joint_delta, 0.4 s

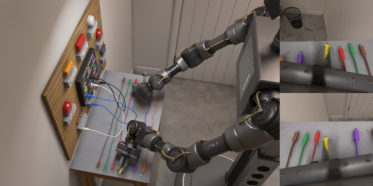R joints 41 8 -69 53 3 -96 -60, 593 -257 876, 23 -73 -64, -95 -30 0, 11. L joints 39 12 -67 58 0 -98 -57, 578 283 875, 20 74 -64, 97 -26 0, 11. Torso joints 929. Base. Camera 389 861 2198, 11 -62 -78, -98 -20 1

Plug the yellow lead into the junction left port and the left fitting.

R504541453658485453503489 L493597470700489480510495 B500500500
